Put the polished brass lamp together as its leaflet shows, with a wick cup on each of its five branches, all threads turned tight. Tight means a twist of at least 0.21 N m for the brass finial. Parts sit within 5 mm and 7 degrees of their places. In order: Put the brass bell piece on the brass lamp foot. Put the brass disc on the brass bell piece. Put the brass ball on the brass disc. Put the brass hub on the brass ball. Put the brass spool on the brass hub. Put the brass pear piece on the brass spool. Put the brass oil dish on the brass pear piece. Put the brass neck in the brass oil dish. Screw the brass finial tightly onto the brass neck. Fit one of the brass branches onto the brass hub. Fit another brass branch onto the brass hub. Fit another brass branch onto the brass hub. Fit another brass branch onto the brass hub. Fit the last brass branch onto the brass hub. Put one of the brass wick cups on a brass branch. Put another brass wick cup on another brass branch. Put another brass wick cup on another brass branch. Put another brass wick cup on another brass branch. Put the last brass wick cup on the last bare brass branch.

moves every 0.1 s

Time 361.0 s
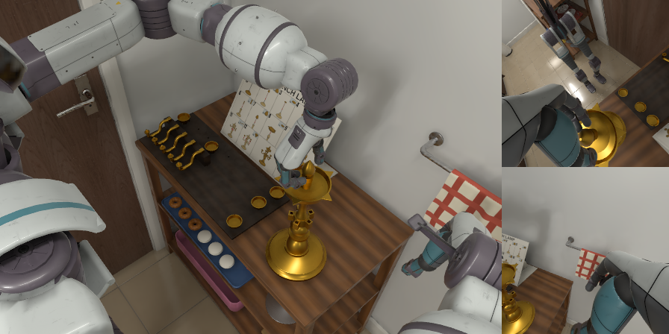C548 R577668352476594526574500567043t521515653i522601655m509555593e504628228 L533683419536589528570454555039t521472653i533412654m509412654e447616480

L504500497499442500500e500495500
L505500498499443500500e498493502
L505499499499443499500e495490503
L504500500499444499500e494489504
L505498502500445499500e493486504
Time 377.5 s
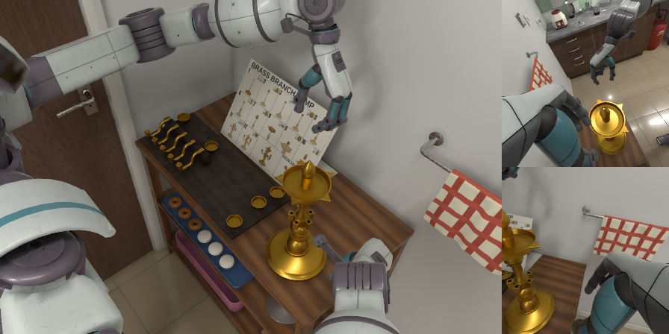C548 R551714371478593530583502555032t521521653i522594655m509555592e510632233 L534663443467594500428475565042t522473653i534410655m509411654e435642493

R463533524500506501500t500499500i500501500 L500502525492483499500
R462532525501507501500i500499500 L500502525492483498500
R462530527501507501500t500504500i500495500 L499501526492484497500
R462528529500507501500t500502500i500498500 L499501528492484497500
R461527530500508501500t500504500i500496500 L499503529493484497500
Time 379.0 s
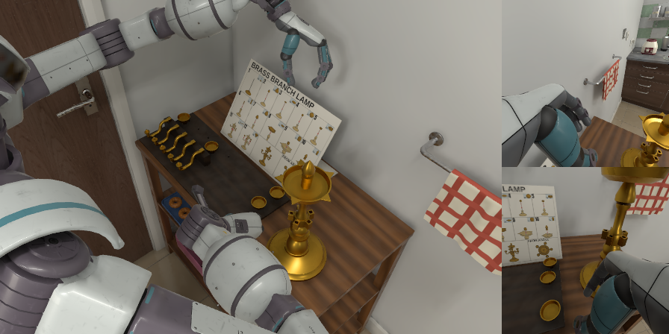C548 R490750422487590542599508512021t522528653i523586654m508554593e533685302 L534667483497589455400500505042t522473653i534410655m509411654e403658509

R465511543501511501500i500500501e483541566
R466510544501511501500t500504500i500496500m500500499e478540566
R467508545501511501500t500501501i500499500m499500501e473536564
R468508545501512501500t500501500i500498499e470533562
R470505547502512501500t500504499i501495499m500500499e467528561
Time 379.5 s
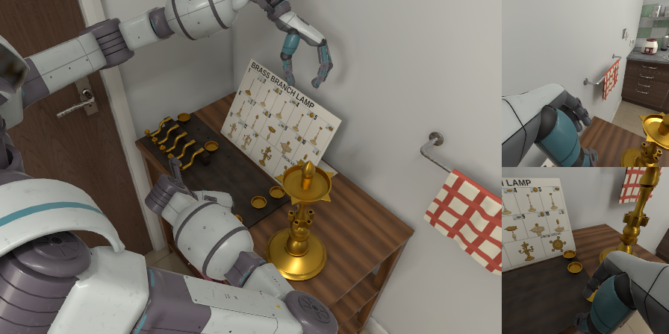C548 R472755446494588546599511491018t522531653i523584655m508554593e520705336 L534667483498589455400500505042t522473653i534410655m509411654e403658509

R471504547502512501500t500502500i500500501m501500500e464524558
R473503548502512500500t500503500i500498500e462521556
R474502549502512500500t500498501i500502501m500500501e460516555
R475502549502512501500t500501500i500499500e459512553
R477500551502512501500t500503499i501496499m499500499e459508551
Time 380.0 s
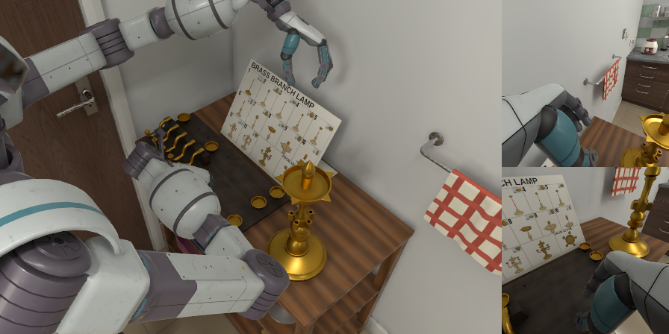C548 R458757472503587550594514470015t522533653i523582655m509554593e500715365 L534667483497589455400500505042t522473653i534410655m509411654e403658509

R479500551502511501500t500501500i500499500m499500500e459504549
R481499550503511500500i500499500e460500546
R485498546503510500500t500504499i500496499m500500499e464496541
R489500536502507500500t500501500i500501500m501500500
R495501524501504500500m500500501
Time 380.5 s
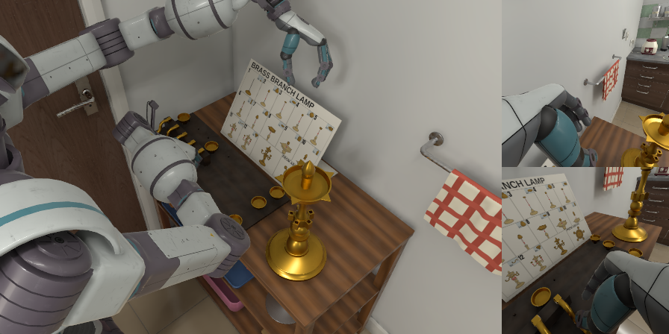C548 R449757497512585551587516453009t522537652i524578654m508554592e479715389 L534667483498589455400500505042t522473653i534410655m509411654e403658509

R499500511m500500501
hold
R501500499501500500500
hold
R500503501
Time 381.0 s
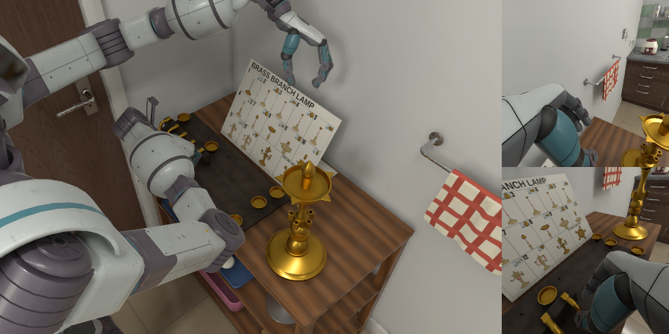C548 R449756499513585551586516452012t522535653i524581655m508554593e477715391 L534667483498589455400500505042t522473653i534410655m509411654e403658509

R501507502
R502512503
R502515504
R502515504e497501501
R502513504e498500501
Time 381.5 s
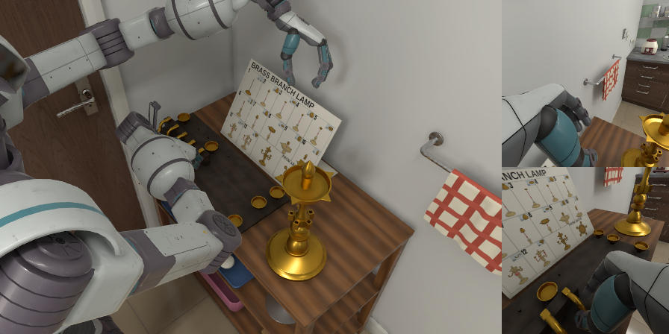C548 R449763501512585551586516452012t522535653i524581655m508554593e476716390 L534667483498589455400500505042t522473653i534410655m509411654e403658509

R501510503e498500501
hold
hold
R501499500
hold
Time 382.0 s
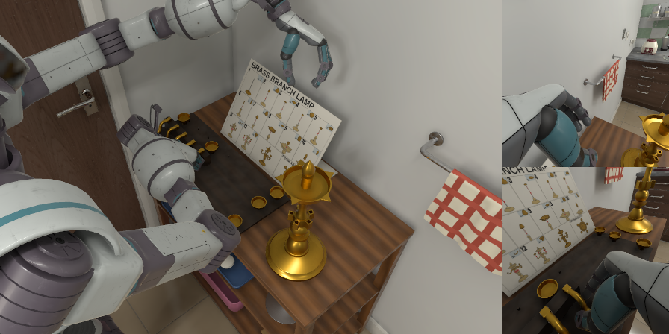C548 R450765502513585551586516452012t522535653i524581655m508554593e475716391 L534667483498589455400500505042t522473653i534410655m509411654e403658509

R500500500500501500500
hold
Ri500499500
R500500501t500507498i500493498m500500498
Rt500502500i500498500m500501500
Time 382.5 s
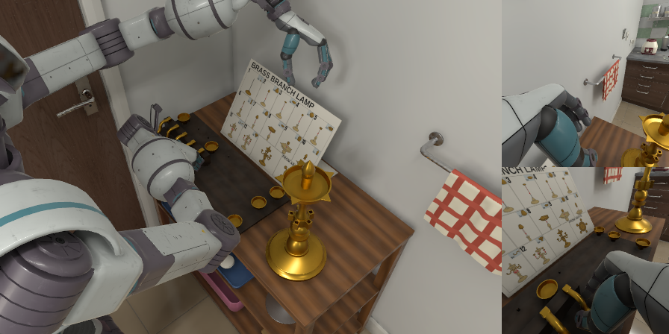C548 R450765502513585551586516451009t522537653i524579654m508554592e475716391 L534667483498589455400500505042t522473653i534410655m509411654e403658509

Rt500503501i500497501m500500501
Ri500499501
Rt500503500i501495500
Rt500505500i501494500
Rt500505500
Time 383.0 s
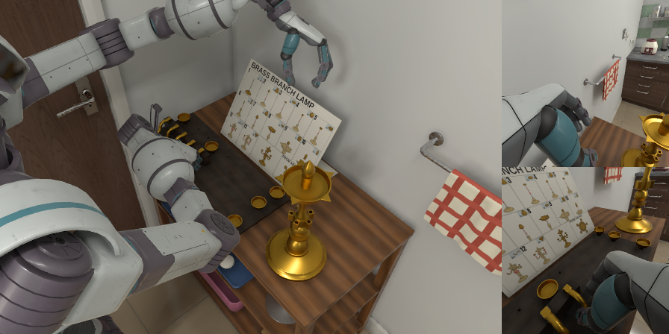C548 R450765502513585551586516451002t522541653i524573655m508554593e475716391 L534667483498589455400500505042t522473653i534410655m509411654e403658509

Rt499504500i500495500
Rt500504498i501494498m500500499
R500500500t501515495i502484494m500500497
Rt503525490i505475489m500499496
Rt503528489i505472488m500500496
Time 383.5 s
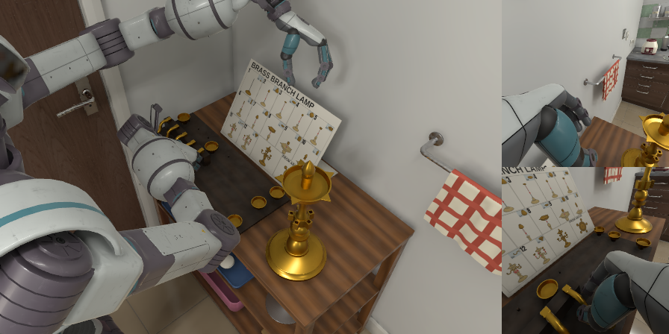C548 R450765502513585551586516451000t522546652i533569655m508554590e475716391 L534667483498589455400500505042t522473653i534410655m509411654e403658509

Ri501472487m500500496
Rt504524491m500500496
R499501499t507524491m500500496
Rt509524491m500500496
hold
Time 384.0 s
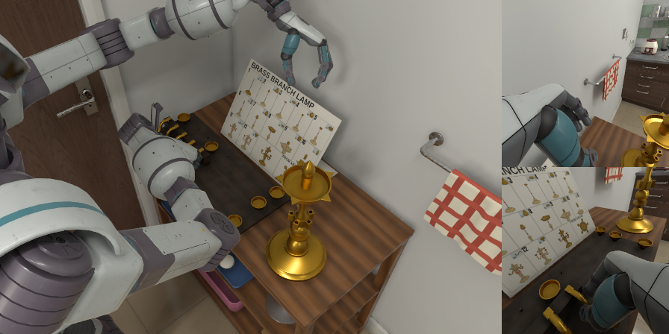C548 R450765503513585552586516452000t518547652i526569655m508554583e475716391 L534667483498589455400500505042t522473653i534410655m509411654e403658509

Ri504473488m500500496
Rt510525490
hold
R498500497i505476489m500502498
Rt502523491i504479490
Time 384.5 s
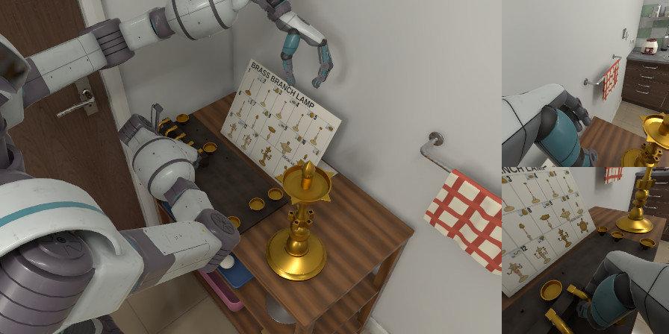C548 R450766503513585551586516451000t525551651i525563653m509555579e475716391 L534667483498589455400500505042t522473653i534410655m509411654e403658509

Rt500521491i504479490
hold
Rt500522491i504478490
R498497498
R498494498i504477489
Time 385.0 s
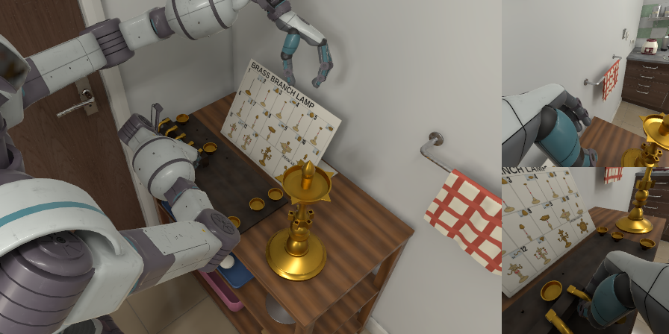C548 R450765503513585551586516451000t524551651i525564653m509556579e475716391 L534667483498589455400500505042t522473653i534410655m509411654e403658509

R498493498
hold
hold
hold
R498500499
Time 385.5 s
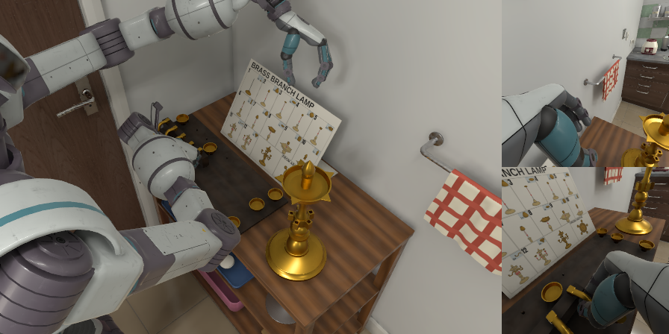C548 R450764502513585551586516451000t524551651i526564653m509556579e475716391 L534667483498589455400500505042t522473653i534410655m509411654e403658509

R498502499t501517493i503482492
Rt500506498i501494498
Rt499500500i499500500
Rt499500500i498500500
Rt499500499i499500499
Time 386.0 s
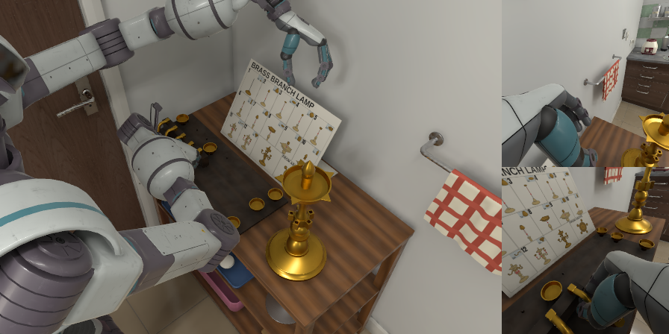C548 R450765502513585551586516451000t524549652i527566654m509556579e474716391 L534667483498589455400500505042t522473653i534410655m509411654e403658509

Ri499500499
Rt500498499i499502499
Rt499493500i499508500m500499504
Rt498486501i498514501m500498508
Rt497486501m500498509
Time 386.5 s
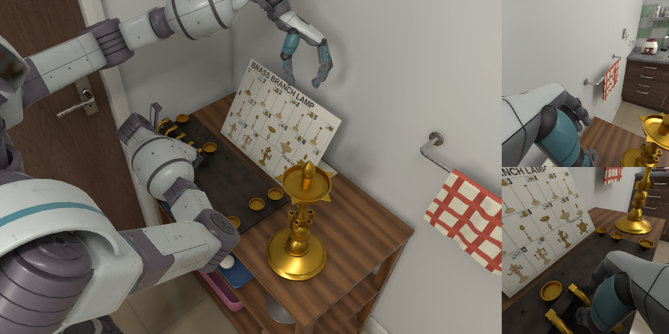C548 R450765502513585551586516451007t523538652i525577654m509554585e474716391 L534667483498589455400500505042t522473653i534410655m509411654e403658509

Rt498493501i498506501m500500507
Rt499499501m500502504
Ri499501500m500500503
Rm500500503
hold
Rm500500502
hold
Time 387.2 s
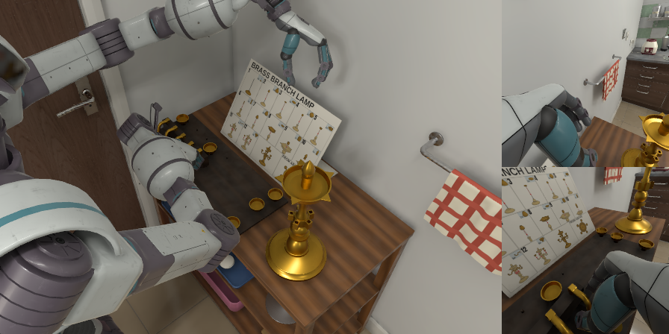C548 R450765502513585551586516451013t521534653i523582655m509554593e475716391 L534667483498589455400500505042t522473653i534410655m509411654e403658509

R500500499501500500500t500501500i500499500
R499500497504500500500t500503499i500498499m500500499
R497500495506501500500t501507499i501494499m500500497
R496500494507501500500t500501500i500499500m500500501
R496499494507501501500t500501500i500500501m500500501
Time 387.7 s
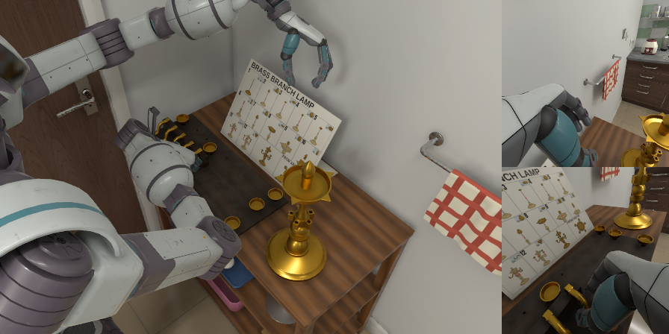C548 R448764500513580558585520452007t522538653i523578654m509554592e475718388 L534667483498589455400500505042t522473653i534410655m509411654e403658509

R498499496505500501500t500498501i500502501
R499500499t500501500i500499500
Rt500499500i499500500
Rt500502500i500498500
Rt500504500i501496500
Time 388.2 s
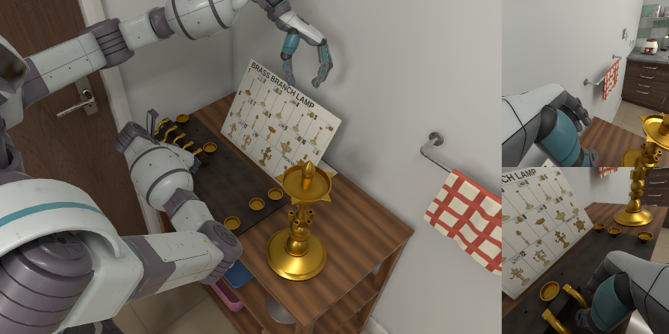C548 R448764500513578561585523453007t522538653i523578655m509554593e476720385 L534667483498589455400500505042t522473653i534410655m509411654e403658509

Ri501495500
Rt500504500i501495500
Rt499504500i500495500
Ri500495500
Ri499500500
Rt501503499i501496499
